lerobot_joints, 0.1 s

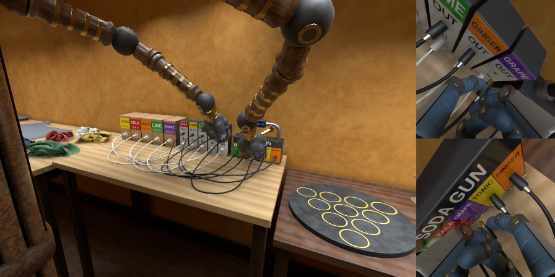R joints 58 77 -134 89 10 -31 -84, 765 -419 46, 65 -1 -76, -76 1 -65, 0, tips 0 22 144, 15 1 177, 0 -25 104, -14 1 178. L joints -15 78 -124 65 44 -59 -69, 764 -238 110, 66 -1 -76, 76 -1 66, 0, tips 0 -23 144, 13 0 178, 0 25 102, -13 -1 178. Torso joints 525. Base. Camera -224 -607 429, 87 39 -29, 41 -91 1
{"right_j1.pos": 57.6, "right_j2.pos": 77.0, "right_j3.pos": -134.0, "right_j4.pos": 89.1, "right_j5.pos": 10.0, "right_j6.pos": -31.3, "right_j7.pos": -84.3, "right_grip.pos": 0, "right_thumb_x.pos": 0.0, "right_thumb_y.pos": 21.8, "right_thumb_z.pos": 144.2, "right_index_x.pos": 14.9, "right_index_y.pos": 0.5, "right_index_z.pos": 177.4, "right_middle_x.pos": 0.0, "right_middle_y.pos": -24.7, "right_middle_z.pos": 103.7, "right_ring_x.pos": -14.4, "right_ring_y.pos": 0.6, "right_ring_z.pos": 177.8, "left_j1.pos": -15.0, "left_j2.pos": 78.1, "left_j3.pos": -124.3, "left_j4.pos": 64.9, "left_j5.pos": 43.6, "left_j6.pos": -58.6, "left_j7.pos": -69.2, "left_grip.pos": 0, "left_thumb_x.pos": 0.0, "left_thumb_y.pos": -22.8, "left_thumb_z.pos": 143.9, "left_index_x.pos": 13.2, "left_index_y.pos": 0.5, "left_index_z.pos": 177.9, "left_middle_x.pos": 0.0, "left_middle_y.pos": 24.9, "left_middle_z.pos": 101.9, "left_ring_x.pos": -13.5, "left_ring_y.pos": -0.8, "left_ring_z.pos": 177.7, "t1.pos": 524.8, "forward.pos": 0.0, "left.pos": 0.0, "turn_left.pos": 0.0}

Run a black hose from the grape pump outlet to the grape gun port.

{"right_j1.pos": 57.5, "right_j2.pos": 77.0, "right_j3.pos": -134.0, "right_j4.pos": 89.2, "right_j5.pos": 10.0, "right_j6.pos": -31.4, "right_j7.pos": -84.3, "right_grip.pos": 0, "right_thumb_x.pos": 0.0, "right_thumb_y.pos": 27.6, "right_thumb_z.pos": 136.5, "right_index_x.pos": -3.5, "right_index_y.pos": 0.7, "right_index_z.pos": 165.9, "right_middle_x.pos": 0.0, "right_middle_y.pos": -25.3, "right_middle_z.pos": 111.8, "right_ring_x.pos": 3.9, "right_ring_y.pos": 0.2, "right_ring_z.pos": 166.4, "left_j1.pos": -14.8, "left_j2.pos": 78.1, "left_j3.pos": -124.3, "left_j4.pos": 65.1, "left_j5.pos": 43.5, "left_j6.pos": -58.7, "left_j7.pos": -69.2, "left_grip.pos": 0, "left_thumb_x.pos": 0.0, "left_thumb_y.pos": -30.8, "left_thumb_z.pos": 131.6, "left_index_x.pos": -3.4, "left_index_y.pos": 0.0, "left_index_z.pos": 167.4, "left_middle_x.pos": 0.0, "left_middle_y.pos": 25.3, "left_middle_z.pos": 110.9, "left_ring_x.pos": 3.1, "left_ring_y.pos": -0.4, "left_ring_z.pos": 167.9, "t1.pos": 524.8, "forward.pos": 0.0, "left.pos": 0.0, "turn_left.pos": 0.0}
